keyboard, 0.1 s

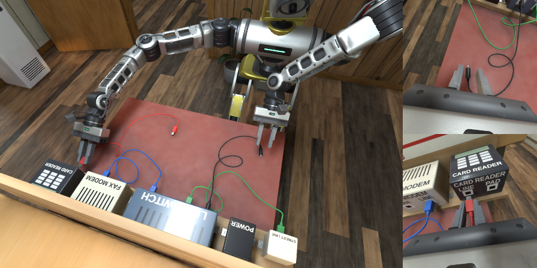R -427 646 354, -26 54 -80, -95 1 32, 17. L 197 644 409, -18 76 -62, -96 0 27, 30. Base. Camera 702, -3 82 57, 100 4 0

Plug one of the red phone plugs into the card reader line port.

R> a1 s1 x17
